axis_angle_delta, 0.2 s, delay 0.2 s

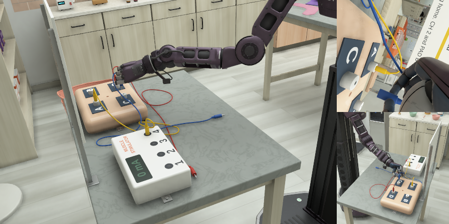R 586 -472 131, 40 -82 -41, 91 42 5, 2, tips 16 28 90, 15 47 92, 6 38 53, -9 37 46, -18 36 42. Base. Camera 879 560 582, -36 -79 -49, -89 46 -9

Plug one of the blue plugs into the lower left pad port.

position: -0.1 0.0 -1.9; rotation: -0.39 -0.92 0.00 4.5; gripper: 0.0; thumb: 0.1 0.7 -0.3; index: 0.1 -0.7 -0.4; middle: 0.0 0.0 0.0; ring: 0.0 0.0 0.0; little: 0.0 0.0 0.0
base: 0.0 0.0 0.0
